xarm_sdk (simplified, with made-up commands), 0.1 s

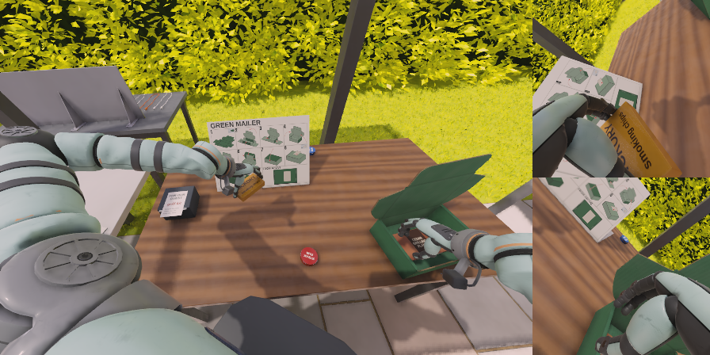R 421 -189 182, 5 2 -100, 87 50 5, 39, tips 13 14 104, 18 65 106, 4 65 105. L 426 271 178, 5 -1 -100, -94 33 -6, 81, tips 12 16 100, 18 -93 102, 4 -92 104. Base. Head 26 42. Camera 108 37 620, 61 32 -72, 43 -90 -3
right.set_servo_cartesian([421.0, -188.6, 181.9, 176.9, 0.2, 119.9])
right.set_gripper_position(414)
right.move_thumb(12.8, 13.5, 104.5)
right.move_index(18.1, 65.3, 105.6)
right.move_middle(3.6, 65.4, 105.4)
left.set_servo_cartesian([425.8, 271.3, 178.2, -176.8, 0.2, -109.3])
left.set_gripper_position(850)
left.move_thumb(12.0, 15.9, 100.4)
left.move_index(17.6, -93.3, 101.8)
left.move_middle(3.5, -92.3, 103.8)
base.move(0.0, 0.0, 0.0)
head.move(25.7, 42.1)

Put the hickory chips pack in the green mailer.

right.set_servo_cartesian([421.0, -188.6, 181.9, 176.9, 0.1, 120.0])
right.set_gripper_position(413)
right.move_thumb(13.0, 13.2, 104.5)
right.move_index(18.1, 65.4, 105.6)
right.move_middle(3.6, 65.5, 105.4)
left.set_servo_cartesian([419.3, 218.0, 181.7, -176.9, 0.2, -116.8])
left.move_thumb(11.0, 12.2, 101.5)
left.move_index(17.1, -85.0, 104.5)
left.move_middle(3.7, -88.2, 104.5)
base.move(0.0, -0.1, 0.0)
